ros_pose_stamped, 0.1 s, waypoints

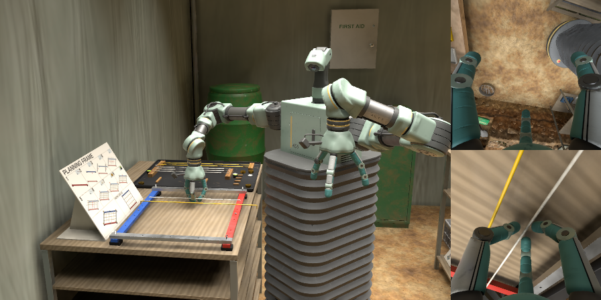R 353 -404 26, 5 4 -100, -67 -74 -7, 22, tips 0 -19 147, 16 9 147, -16 10 147. L 383 416 327, 0 0 -100, 0 -100 0, 142, tips 0 82 147, 71 -41 147, -71 -41 147. Base. Camera 1301 1243 743, -54 -80 -26, -83 56 -2
right_pose: {position: {x: 0.3533, y: -0.4042, z: 0.0257}, orientation: {x: -0.932, y: 0.362, z: -0.016, w: 0.030}}
right_gripper: {position: 0.0220}
right_thumb: {thumb_x: 0.0000, thumb_y: -0.0190, thumb_z: 0.1467}
right_index: {index_x: 0.0165, index_y: 0.0095, index_z: 0.1470}
right_middle: {middle_x: -0.0164, middle_y: 0.0096, middle_z: 0.1467}
left_pose: {position: {x: 0.3830, y: 0.4162, z: 0.3274}, orientation: {x: 1.000, y: 0.000, z: -0.001, w: 0.000}}
left_gripper: {position: 0.1421}
left_thumb: {thumb_x: 0.0000, thumb_y: 0.0820, thumb_z: 0.1466}
left_index: {index_x: 0.0711, index_y: -0.0411, index_z: 0.1465}
left_middle: {middle_x: -0.0711, middle_y: -0.0410, middle_z: 0.1465}
base: {forward: 0.0000, left: 0.0000, turn_left: 0.000}

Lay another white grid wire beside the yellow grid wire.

right_pose: {position: {x: 0.3542, y: -0.4041, z: 0.0353}, orientation: {x: -0.931, y: 0.363, z: -0.019, w: 0.030}}
right_gripper: {position: 0.0218}
right_thumb: {thumb_x: 0.0000, thumb_y: -0.0194, thumb_z: 0.1469}
right_index: {index_x: 0.0166, index_y: 0.0095, index_z: 0.1470}
right_middle: {middle_x: -0.0154, middle_y: 0.0088, middle_z: 0.1468}
left_pose: {position: {x: 0.3827, y: 0.4156, z: 0.3278}, orientation: {x: 1.000, y: 0.000, z: 0.000, w: 0.000}}
base: {forward: -0.0003, left: -0.0003, turn_left: 0.000}
